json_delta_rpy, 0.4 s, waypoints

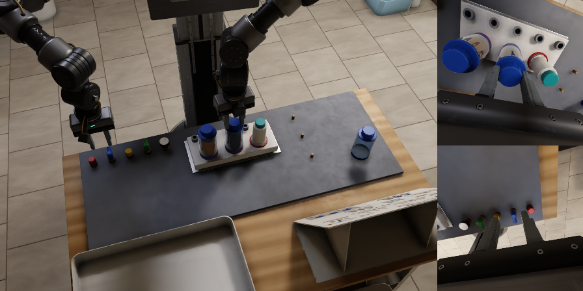R 496 -369 189, 0 0 -100, 10 -100 0, 38. L 478 28 171, 0 0 -100, -17 99 0, 37. Base. Camera 1305 -131 1200, -59 8 -81, 16 99 -3

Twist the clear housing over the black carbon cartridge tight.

{"right": {"position": {"x": 0.2, "y": 0.2, "z": -0.1}}, "left": {"position": {"x": 0.2, "y": -0.2, "z": -0.2}, "rotation": {"roll": 0.0, "pitch": 0.0, "yaw": 4.1}, "grip": 0.47}}
